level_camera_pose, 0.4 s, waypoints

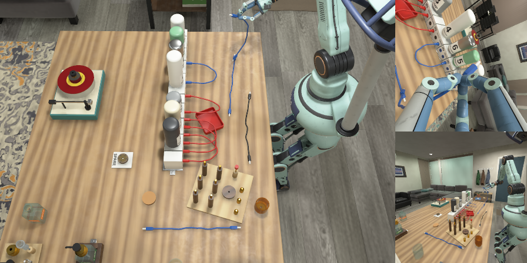R 189 1147 1272, -85 43 -29, -49 -46 74, 0, tips 0 -6 145, 3 3 141, -7 8 146. Base. Camera 1469, 0 87 50, 100 0 0
R547787568415543471451454574000t500500500i500500500m500500500 B500500500

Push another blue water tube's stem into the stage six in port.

R524799564443567453419465547000t500512493i496495497m515488488
